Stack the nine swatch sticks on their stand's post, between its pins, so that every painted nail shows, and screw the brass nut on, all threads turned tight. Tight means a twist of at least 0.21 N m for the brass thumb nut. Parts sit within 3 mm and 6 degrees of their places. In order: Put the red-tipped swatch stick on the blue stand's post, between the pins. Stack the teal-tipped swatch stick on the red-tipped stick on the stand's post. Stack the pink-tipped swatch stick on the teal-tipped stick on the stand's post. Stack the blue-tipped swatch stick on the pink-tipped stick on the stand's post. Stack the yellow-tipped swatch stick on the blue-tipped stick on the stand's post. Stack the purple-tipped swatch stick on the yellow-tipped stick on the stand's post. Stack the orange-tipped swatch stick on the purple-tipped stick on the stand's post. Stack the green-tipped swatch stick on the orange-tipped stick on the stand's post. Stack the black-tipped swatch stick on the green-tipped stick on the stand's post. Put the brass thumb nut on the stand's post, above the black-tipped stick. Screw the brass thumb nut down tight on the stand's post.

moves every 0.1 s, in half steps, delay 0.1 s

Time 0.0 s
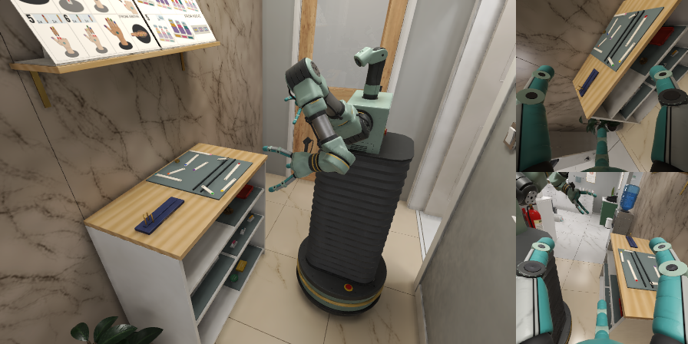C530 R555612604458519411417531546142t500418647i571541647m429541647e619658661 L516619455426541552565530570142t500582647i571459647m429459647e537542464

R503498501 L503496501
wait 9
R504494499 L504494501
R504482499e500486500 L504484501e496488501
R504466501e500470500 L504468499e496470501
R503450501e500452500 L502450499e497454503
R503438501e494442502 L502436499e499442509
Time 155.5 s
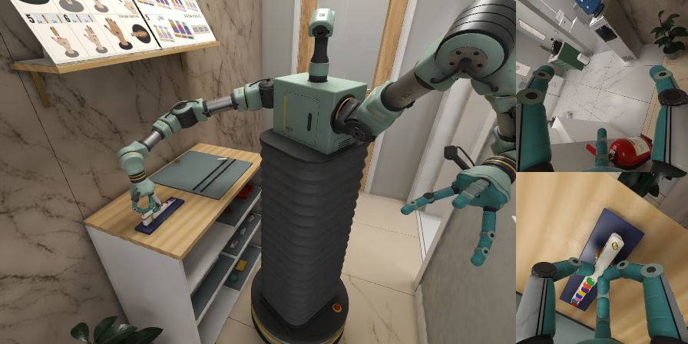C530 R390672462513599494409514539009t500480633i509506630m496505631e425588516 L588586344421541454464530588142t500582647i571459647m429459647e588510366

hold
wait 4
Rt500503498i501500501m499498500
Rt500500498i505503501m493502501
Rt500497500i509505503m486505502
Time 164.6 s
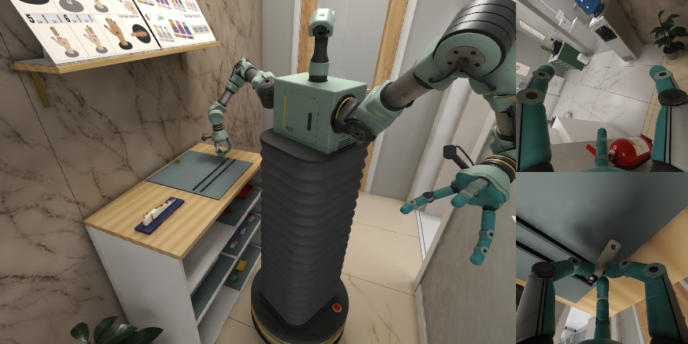C530 R445674595505600497535501594015t500480633i513508632m490507632e485561608 L587586344421541454464530588142t500582647i571459647m429459647e587510366

R476518511
R489516504502506506500
R498510501
R502506499
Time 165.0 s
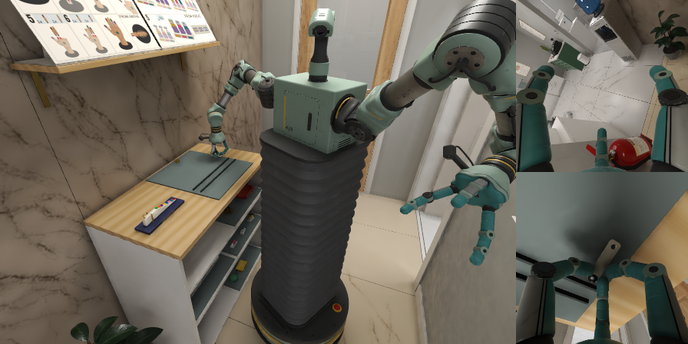C530 R442677596500600500540500592015t500480633i513508632m490507632e483563607 L587586344421541454464530588142t500582647i571459647m429459647e587510366

R503512501
R503520501
R503520501
R502514499t500503498m500497499
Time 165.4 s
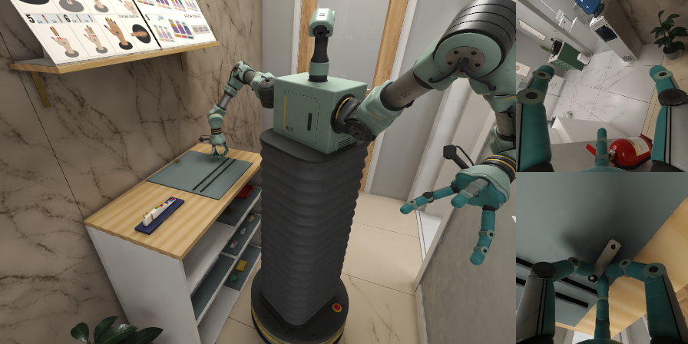C530 R442680596500600499540500592015t500480633i513508632m490507632e481564607 L587586344421541454464530588142t500582647i571459647m429459647e587510366

R502506499t500501500m500499500
Rt500499500i501500500m499500500
Rt500498500i502501500m498501500
R503498501t500496500i503502500m497502500
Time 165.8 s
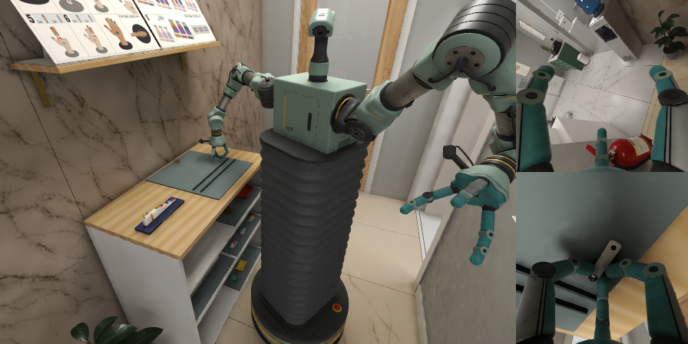C530 R442682596500600499540501592017t500479633i513508632m490507632e481565606 L587586344421541454464530588142t500582647i571459647m429459647e587510366

Rt500495500i507504500m491505500
Rt500498500m491504500
hold
hold
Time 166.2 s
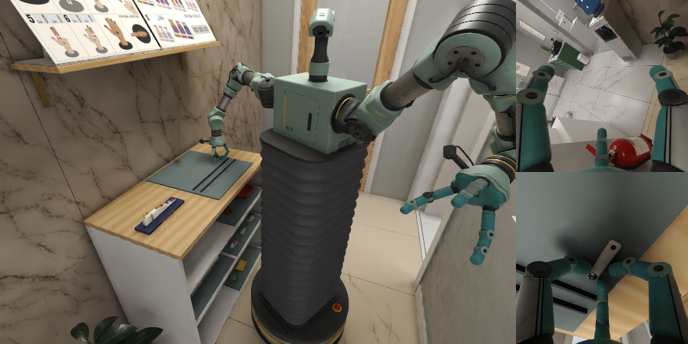C530 R442682596500600499540501592029t500475633i519511632m482511632e481565606 L587586344421541454464530588142t500582647i571459647m429459647e588510366

Rt500501499
hold
R503492501t500501500
R503486501
R503478501
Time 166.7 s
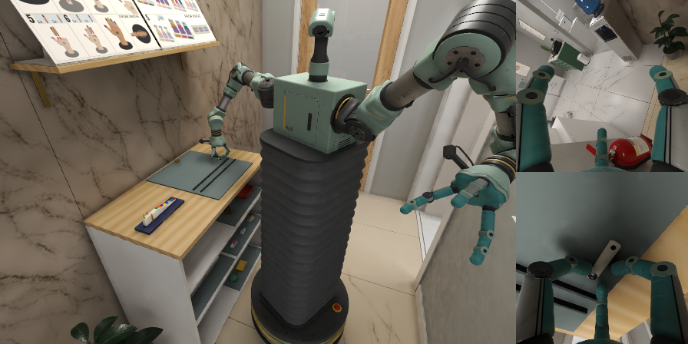C530 R442680596500600499540500592031t500476633i520512632m480512632e481564607 L587586344421541454464530588142t500582647i571459647m429459647e588510366

R502472499
R502472499
R502476499
R503484501
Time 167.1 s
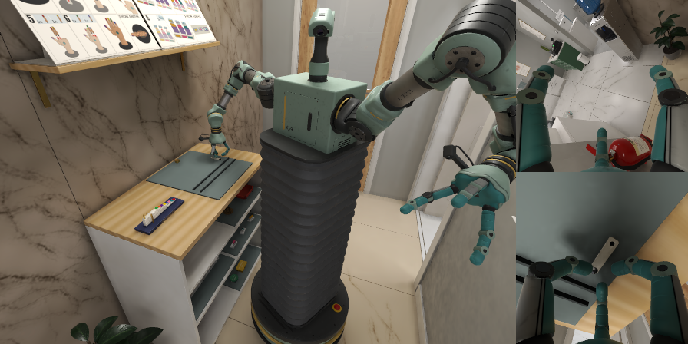C530 R442676596500600499540500592031t500477633i520512632m480512632e483562607 L587586344421541454464530588142t500582647i571459647m429459647e588510366

Re510500503
hold
hold
hold
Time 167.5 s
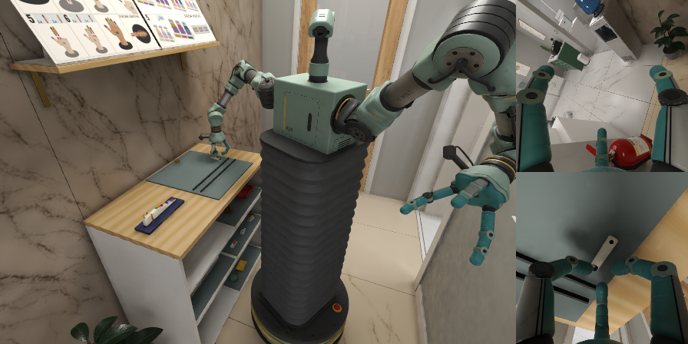C530 R442676596500600499540501592031t500477633i520512632m480512632e485562608 L587586344421541454464530588142t500582647i571459647m429459647e587510366

hold
hold
R501510497501504502500
R499522496503506501500
R499530496
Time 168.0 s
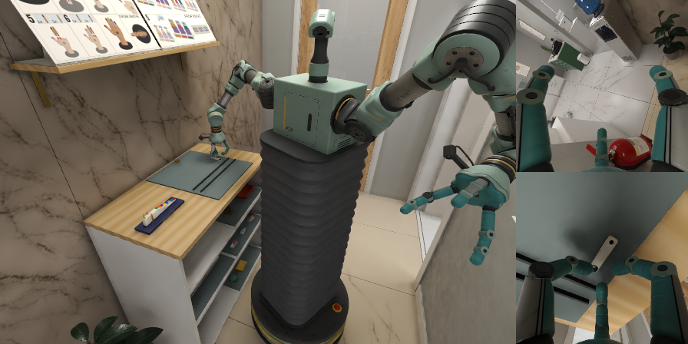C530 R442678596500600500542500591031t500477633i520512632m480512632e484563607 L587586344421541454464530588142t500582647i571459647m429459647e587510366

R499530498
R503522501
R503514501
R503506501
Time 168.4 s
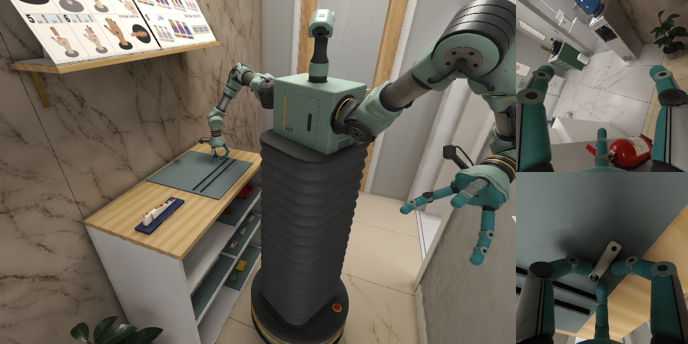C530 R442682596500600500542500591031t500477633i520512632m480512632e480565606 L587586344421541454464530588142t500582647i571459647m429459647e587510366

hold
hold
Rt500504500i497498500m503498500
Rt500505500i496498500m504498500
hold
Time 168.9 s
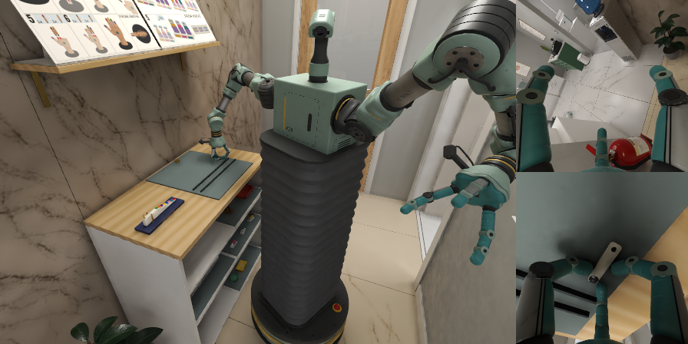C530 R442683595500600500542500591026t500479632i518510632m482511632e480565606 L587586344421541454464530588142t500582647i571459647m429459647e587510366

Rt500504500i496498500m504498500
Rt500501500i496498500m504498500
Rt500498500i498499500m504497500
Ri501500500m504497500
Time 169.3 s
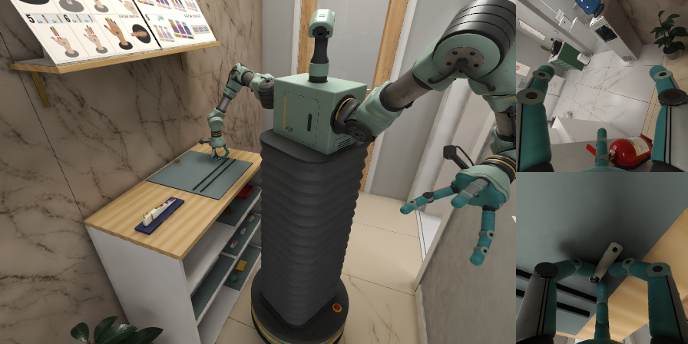C530 R442682595500600500542500591020t500481633i515510633m485510633e480565606 L587586344421541454464530588142t500582647i571459647m429459647e587510366

Rm504497500
Rt500501499i499499499m501499499
Rt500504498i495497497m503498497
R500498500
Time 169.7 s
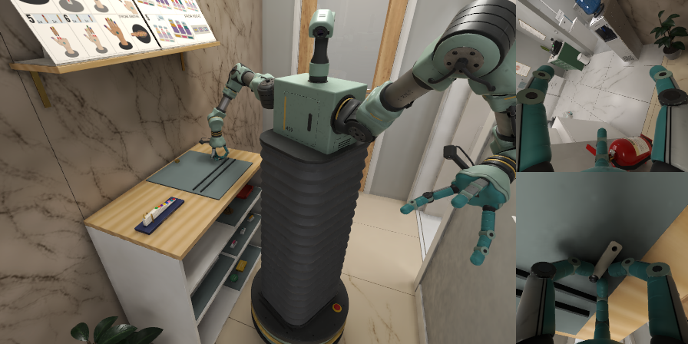C530 R442682595500600501542500591019t500480632i515509632m488508633e480565606 L587586344421541454464530588142t500582647i571459647m429459647e587510366

R503494501i496497498
R503486501t500503499i498497499m502497499
R503476501m501497499
R503468501i499498499
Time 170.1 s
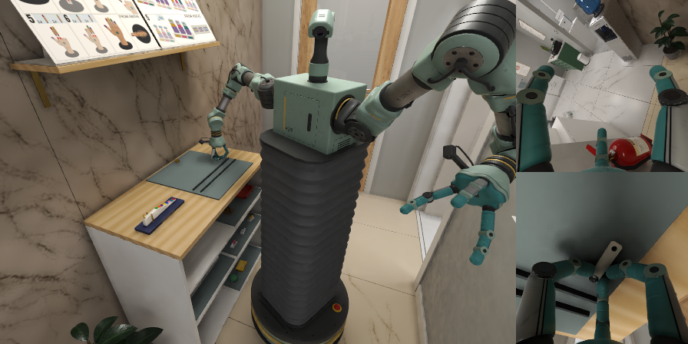C530 R442681595500600500542500591016t500480632i512508631m489508631e481565606 L587586344421541454464530588142t500582647i571459647m429459647e587510366

R503464501
R503466501
R502472499
R502482499e512494504
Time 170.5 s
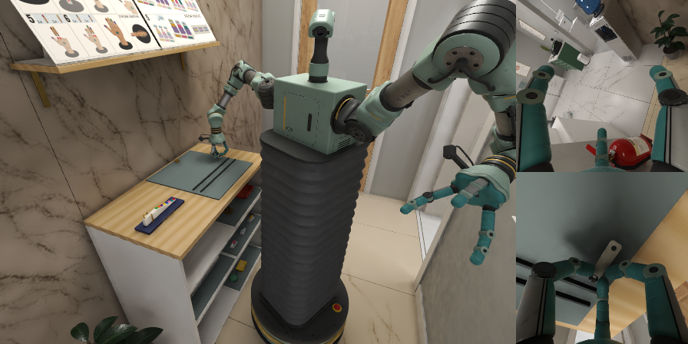C530 R442676596500600501542500591015t500480632i511508631m489508631e484561607 L587586344421541454464530588142t500582647i571459647m429459647e587510366

Re508504504
hold
hold
R503498501
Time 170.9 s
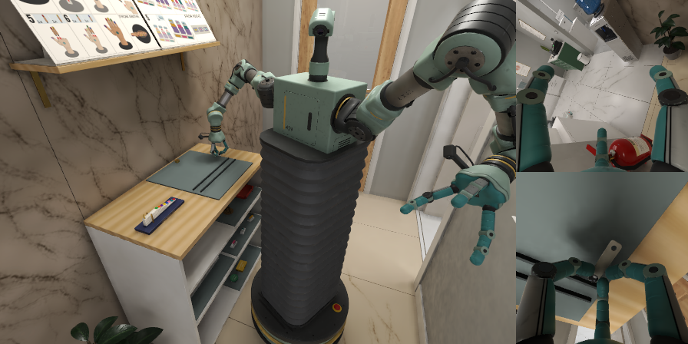C530 R442675595500600501542500591015t500480633i511508631m489508631e485562608 L587586344421541454464530588142t500582647i571459647m429459647e588510366

hold
hold
R500492494501498502500
R496488482504494505500
R486482454507486508500
